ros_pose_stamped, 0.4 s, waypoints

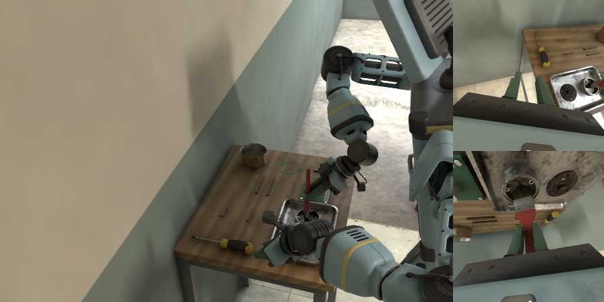R 376 57 122, 67 24 -70, -33 94 0, 19. L 438 367 180, 64 -30 -70, -42 -91 0, 30. Base. Camera 209 1133 1053, 30 -76 -57, -94 -33 -7
right_pose: {position: {x: 0.3762, y: 0.0569, z: 0.1215}, orientation: {x: -0.155, y: 0.910, z: 0.065, w: 0.380}}
right_gripper: {position: 0.0185}
left_pose: {position: {x: 0.4380, y: 0.3668, z: 0.1796}, orientation: {x: 0.902, y: -0.195, z: 0.375, w: 0.084}}
left_gripper: {position: 0.0304}
base: {forward: 0.0000, left: 0.0000, turn_left: 0.000}

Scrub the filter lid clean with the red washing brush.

right_pose: {position: {x: 0.3769, y: 0.0553, z: 0.1205}, orientation: {x: -0.155, y: 0.910, z: 0.066, w: 0.379}}
right_gripper: {position: 0.0003}
left_pose: {position: {x: 0.4380, y: 0.3672, z: 0.1794}, orientation: {x: 0.902, y: -0.195, z: 0.375, w: 0.084}}
